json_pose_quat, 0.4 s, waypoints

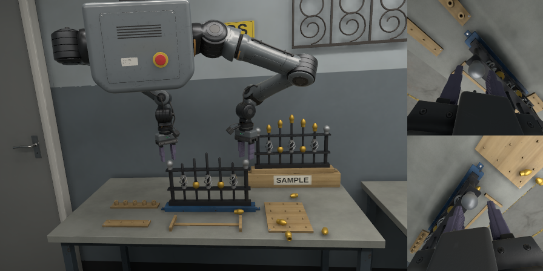R 222 -400 1035, 1 1 -100, -83 -56 -1, 44. L 323 -45 1028, 0 0 -100, 37 -93 0, 44. Base. Camera -1088 -66 1468, 97 -11 -24, -12 -99 -6
{"right": {"position": [0.222, -0.400, 1.035], "rotation": [0.007, -0.882, 0.471, -0.002], "gripper": 0.044}, "left": {"position": [0.323, -0.045, 1.028], "rotation": [0.001, 0.982, 0.190, -0.001], "gripper": 0.044}, "base": [0.000, 0.000, 0.000]}

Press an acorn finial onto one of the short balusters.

{"right": {"position": [0.181, -0.399, 1.034], "rotation": [0.078, -0.838, 0.541, 0.004]}, "left": {"position": [0.327, 0.000, 1.048], "rotation": [-0.005, 0.982, 0.189, 0.019]}}
